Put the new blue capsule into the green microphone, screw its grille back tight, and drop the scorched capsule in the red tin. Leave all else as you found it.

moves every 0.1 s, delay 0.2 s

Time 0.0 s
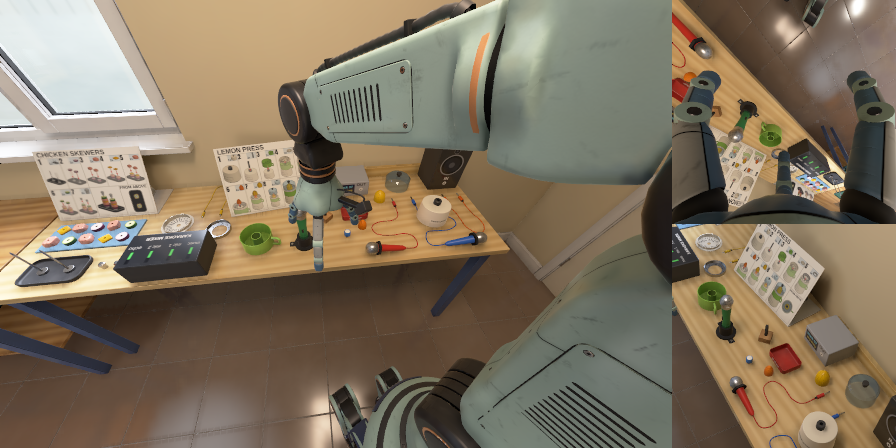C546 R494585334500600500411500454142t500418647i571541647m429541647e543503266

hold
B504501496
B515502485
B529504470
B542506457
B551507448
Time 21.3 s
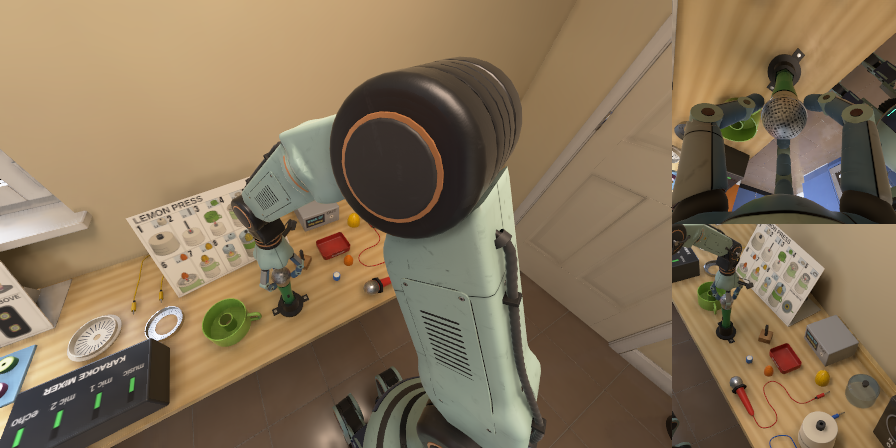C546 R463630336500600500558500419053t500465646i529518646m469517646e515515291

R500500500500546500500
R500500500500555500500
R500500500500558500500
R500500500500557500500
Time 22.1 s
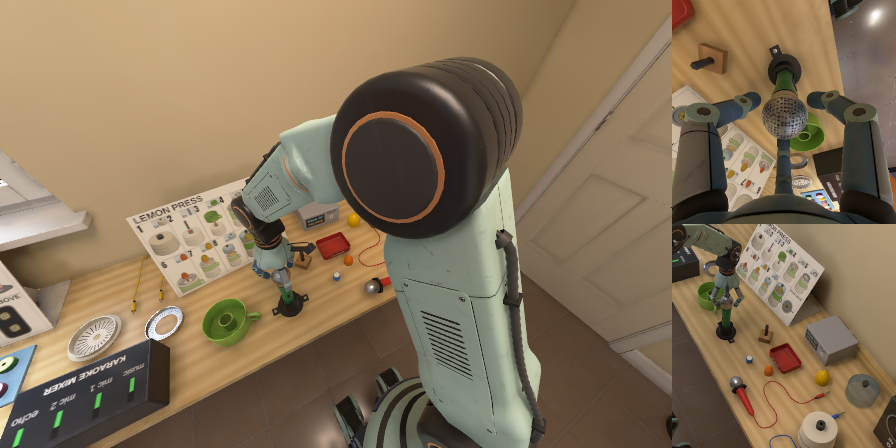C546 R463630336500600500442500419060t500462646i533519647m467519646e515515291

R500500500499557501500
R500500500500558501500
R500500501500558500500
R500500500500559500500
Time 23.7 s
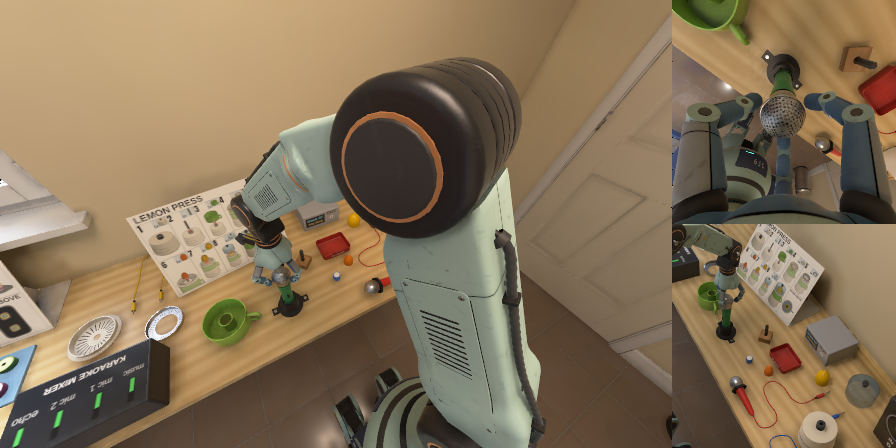C546 R463630336500600500583500556051t500465645i528516646m471516645e515515292

Rt500509496i486492494m513492494
Rt500520491i472484485m526484486
R500500500500496500500t500529486i465480477m535479478
R500500500500476500500i467481479m534480479
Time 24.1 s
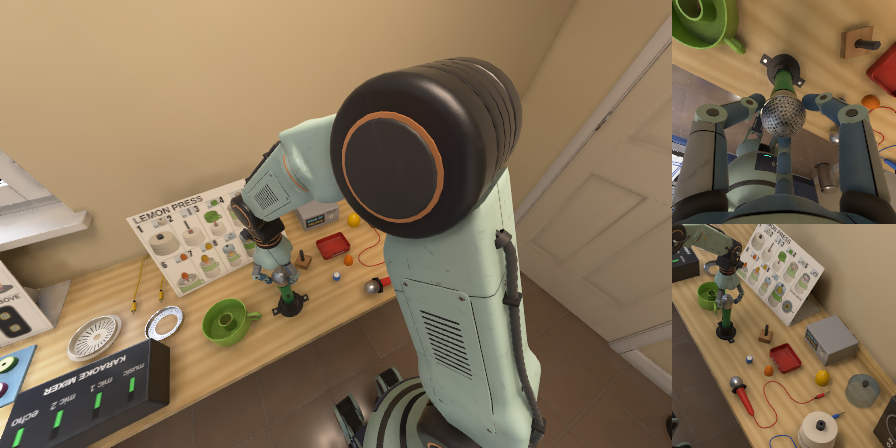C546 R463629336500600500589500546047t500468647i527515647m473516647e515515292

R500499500500454500500t500527487
R500499500500445500500i469480480
R500499500500443500500
R501499500500442500500
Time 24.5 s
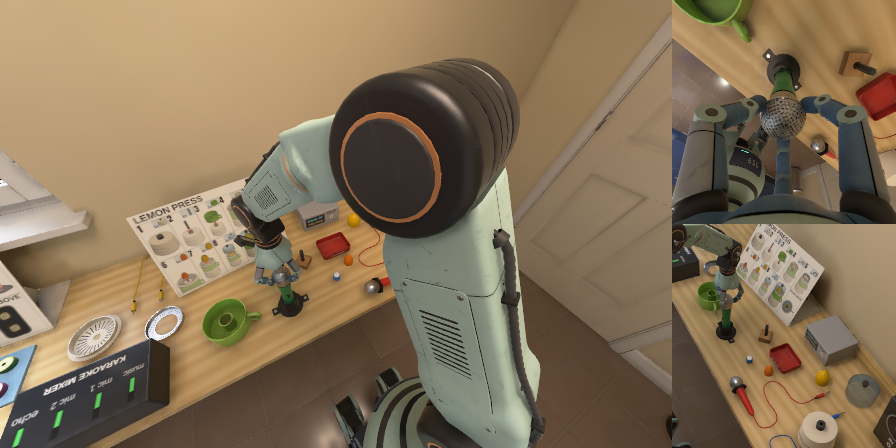C546 R463630336500600500566500575044t500470646i524516646m473515646e515515292

R501499500500442500500
R500499500500443500500
R500499500500442500500
R500499500500442500500
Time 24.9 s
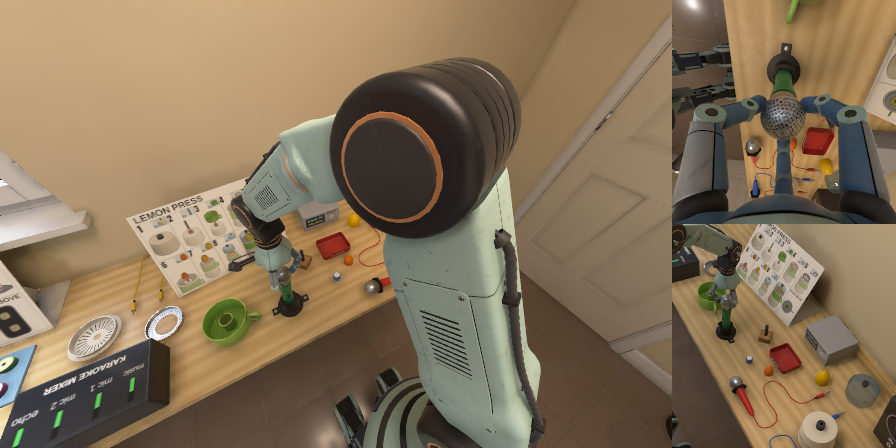C546 R463630336500600500485500599044t500470646i524515646m473515646e515515292

R500499500500442500500
R500500500500443500500
R500500500500442500500t500526488i469479480m535482479
R500499500500441500500
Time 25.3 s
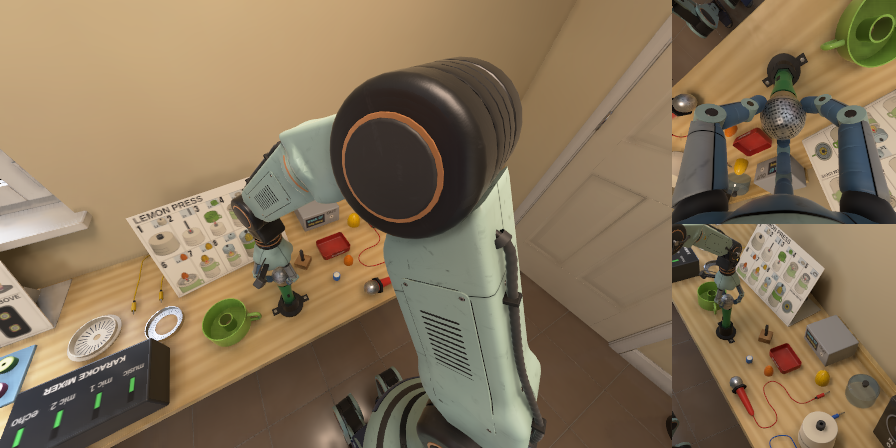C546 R463630336500600500420500560044t500470646i524515646m473515646e515515291

R500499500500441500500
R500500500501443500500
R500500500501442500500
R500500500500443500500
